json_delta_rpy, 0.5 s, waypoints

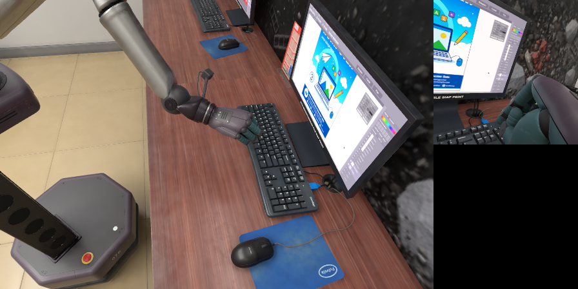R 416 -623 158, 42 -56 -72, -10 -81 57, 0, tips 21 44 80, 18 48 125, 6 43 74, -10 40 66, -22 39 60. Camera -26 -754 659, 54 31 -78, 55 -83 5

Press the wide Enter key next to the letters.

{"arm": {"position": {"x": -3.3, "y": 4.6, "z": 2.8}, "rotation": {"roll": 0.1, "pitch": 0.0, "yaw": 0.1}, "thumb": {"thumb_x": -0.5, "thumb_y": -1.0, "thumb_z": 10.0}, "index": {"index_x": -1.5, "index_y": 10.0, "index_z": 2.5}, "middle": {"middle_x": -0.5, "middle_y": 0.5, "middle_z": 6.5}, "ring": {"ring_x": 0.0, "ring_y": -0.5, "ring_z": 2.5}, "little": {"little_x": 0.0, "little_y": -0.2, "little_z": 0.2}}}
